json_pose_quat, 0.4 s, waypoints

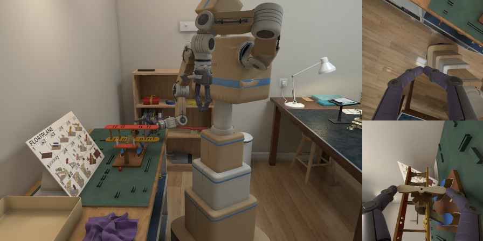R 388 -324 102, 100 9 1, 1 0 -100, 95, tips 0 -58 147, 0 53 147. L 347 322 387, 0 0 -100, 0 -100 0, 0, tips 0 9 145, 0 -5 146. Base. Camera 891 1156 667, -45 -84 -31, -88 48 -1
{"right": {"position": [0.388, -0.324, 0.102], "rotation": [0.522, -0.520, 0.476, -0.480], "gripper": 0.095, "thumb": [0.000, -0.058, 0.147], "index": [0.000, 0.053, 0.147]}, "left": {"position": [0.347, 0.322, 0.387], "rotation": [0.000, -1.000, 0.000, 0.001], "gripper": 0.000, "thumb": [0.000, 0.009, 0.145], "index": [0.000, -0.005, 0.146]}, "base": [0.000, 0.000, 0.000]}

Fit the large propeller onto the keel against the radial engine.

{"right": {"position": [0.390, -0.319, 0.101], "gripper": 0.080, "thumb": [0.000, -0.045, 0.147], "index": [0.000, 0.034, 0.147]}, "left": {"position": [0.347, 0.321, 0.387], "thumb": [0.000, 0.006, 0.144], "index": [0.000, -0.001, 0.144]}}
